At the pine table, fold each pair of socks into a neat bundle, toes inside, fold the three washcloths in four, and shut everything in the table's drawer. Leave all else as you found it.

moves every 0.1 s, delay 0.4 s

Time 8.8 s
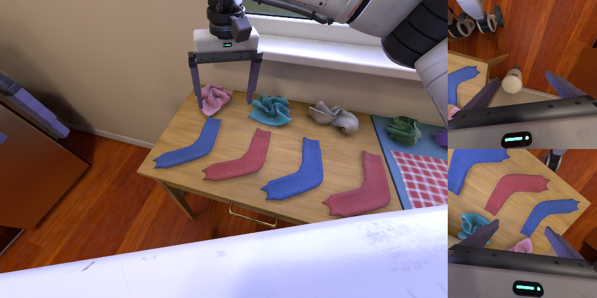C555 R500573341500600500401500486128e568517310 L386571308500600500401500486128e374495235 E492555

L484505487501497497500e492511482
L484507485502496496500e492513480
L485510485502496496500e492515479
L488513485502497495500e492519480
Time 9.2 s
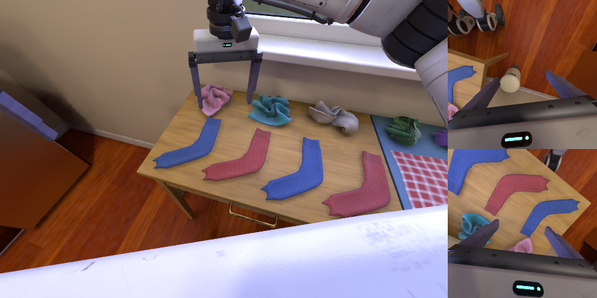C555 R500573341500600500401500486128e568517310 L380571305502600502402502481128e372497229 E492555

L492516485501498494500e492523481
L497519487501499493500e492526483
L502522490502500493500e493528486
L508524493502502492500e494531489
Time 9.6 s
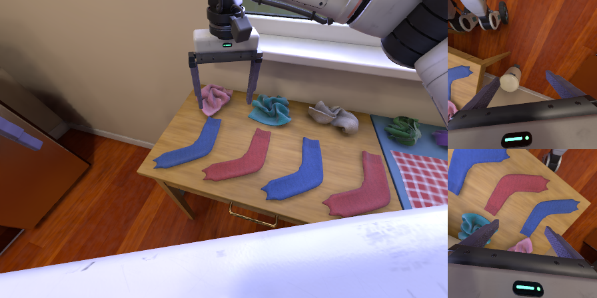C555 R500573341500600500401500486128e568517310 L373575298508600505403509476128e368504221 E492555

L515525497502504491500e494536495
L521526502502506491500e495537499
L529526506503508491500e497535506
L536524510503510491500e498537510
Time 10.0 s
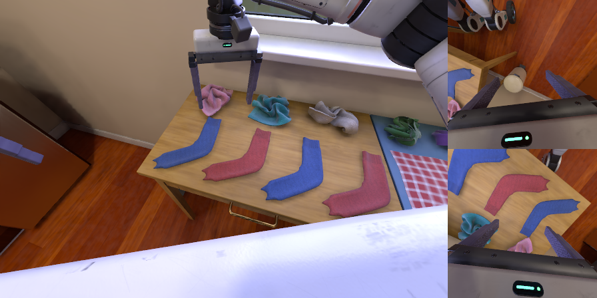C555 R500573341500600500401500486128e568517310 L372584293519598508405521476128e364515213 E492555

L541520514503512491500e500536517
L546516518504514492500e502532524
L550513519504516494500e504528529
L552508519504518495500e506524533
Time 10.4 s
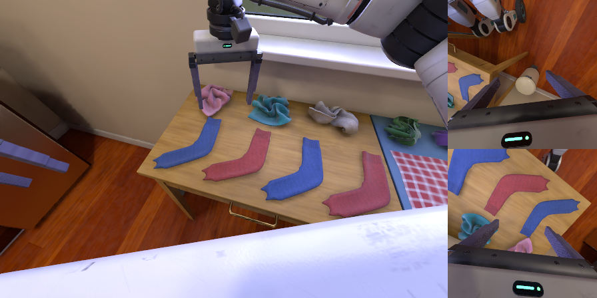C555 R500574341500600500401500486128e568517310 L383596294534594509407535487128e362531212 E492555

L553504519505519497500e508518538
L553501518506520499500e509512538
L552498516506521500500e511505541
L549495514506521502500e512500540
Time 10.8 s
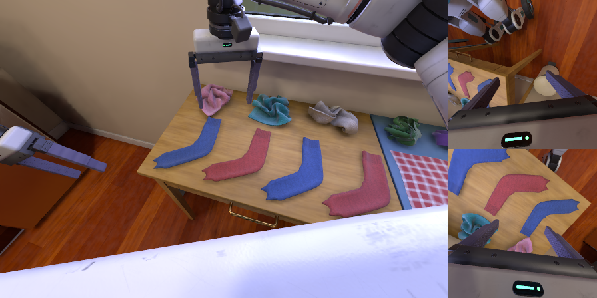C555 R500573341500600500401500486128e568517310 L404603302546589505411545510128e363546222 E492555

L544494512506521504500e514495541
L540493509506520506500e515490539
L535493508506519507500e516485537
L530493506506519508500e516483533
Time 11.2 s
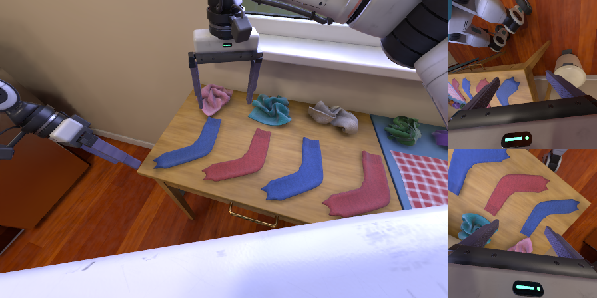C555 R500573341500600500401500486128e568517310 L427603309547588497420544541128e368552240 E492555

L524493505506518509500e516482529
L519493504506516510500e516478526
L515494504506514510500e516477523
L511495504505513509500e515478519
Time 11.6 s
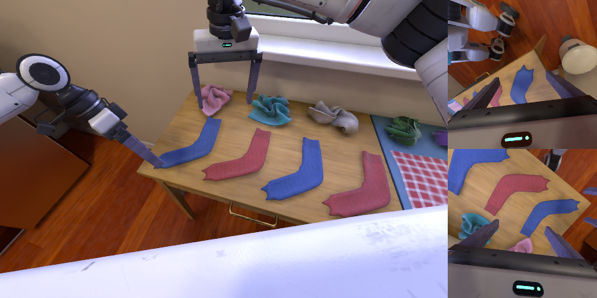C555 R500573341500600500401500486128e568517310 L444600314536593492433532567128e374547258 E492555

L508495504505512509500e515480517
L505495504505510509500e513481513
L503495504504508508500e511482510
L502496503503506507500e510483508
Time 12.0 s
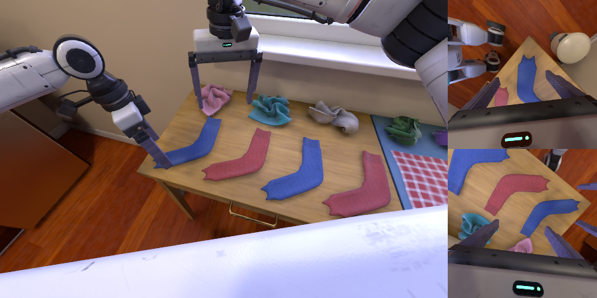C555 R500573341500600500401500486128e568517310 L452597315519598493448516584128e382538270 E492555

L501497502502505505500e508489506
L500497502501504504500
L500498502501502503500
L500500501501501501500
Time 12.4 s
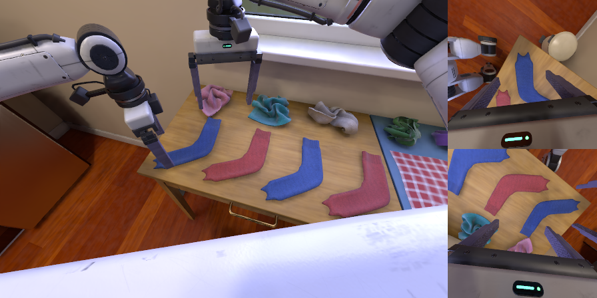C555 R500574341500600500401500486128e568517310 L454595317506600498460504591128e388530276 E492555

hold
L499500500500500500500
hold
hold
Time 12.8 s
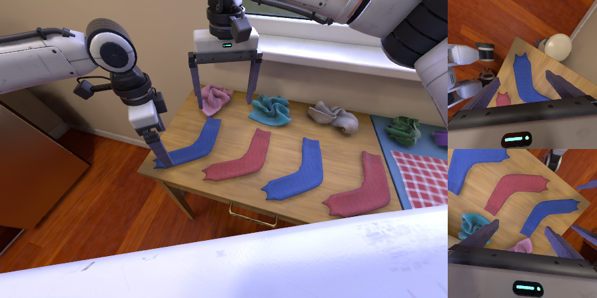C555 R500574341500600500401500486128e568517310 L455594318500600500464500593128e391526278 E492555

R494505506500504500495
R487511511500508500488 L500502500
R483517514500510500500 L500504500
R482520516500511500480 L500505499
R483524516500513500500 L501506499
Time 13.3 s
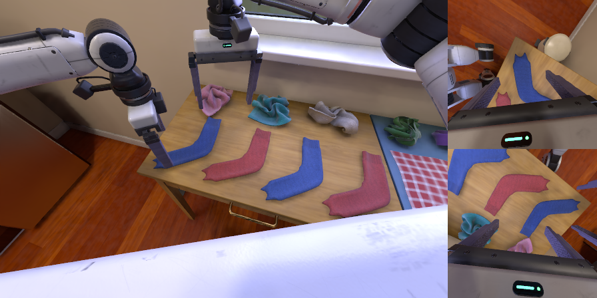C555 R500574341500600500401500486128e568517310 L454594318500600500464500593128e391526278 E492555

R485526514501514500492 L500508500500500500493e500500500
R488528512501513500500 L500510500
R491529509501511500493 L500510500500500500473
R494530507501507501500 L500512500
